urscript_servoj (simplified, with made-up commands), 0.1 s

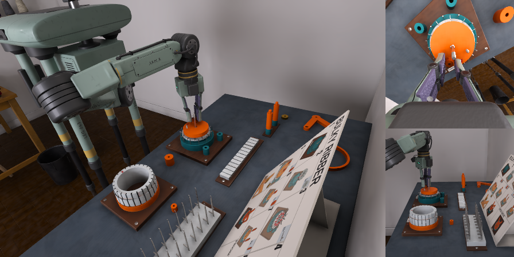R joints 56 111 -67 132 121 -92 115, 527 94 104, 0 0 -100, -56 -83 0, 19. Torso joints 578. Base. Camera 983 -438 516, -55 62 -55, 79 60 -11
servoj([0.9733, 1.9394, -1.1661, 2.2976, 2.1078, -1.6069, 2.0092])
rq_move(214)
set_torso([0.578])
set_base([0.000, 0.000, 0.0000])

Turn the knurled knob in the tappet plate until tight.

servoj([0.9703, 1.9408, -1.1611, 2.2895, 2.1165, -1.6159, 1.9971])
rq_move(193)
set_base([0.000, 0.000, 0.0001])
